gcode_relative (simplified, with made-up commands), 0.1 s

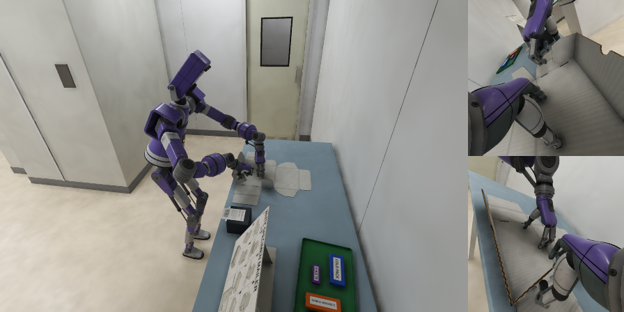R 459 -95 53, 9 7 -99, 78 62 12, 31, tips 15 15 107, 16 79 107, 6 43 74, -10 40 66. L 520 40 17, 1 0 -100, -22 98 -1, 86, tips 16 2 126, 21 -98 126, 4 -99 125, -12 -100 122. Base. Camera 675 -1299 995, -19 82 -54, 98 20 -4

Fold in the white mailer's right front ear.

T1 G91 G1 X-8.4 Y10.1 Z-4.5 A-1.1 B0.9 C1.1 S31.1
T2 G91 G1 X0.0 Y0.0 Z0.0 A0.0 B0.0 C0.0 S82.8
T2 M100 (index) 0.0 1.3 0.0
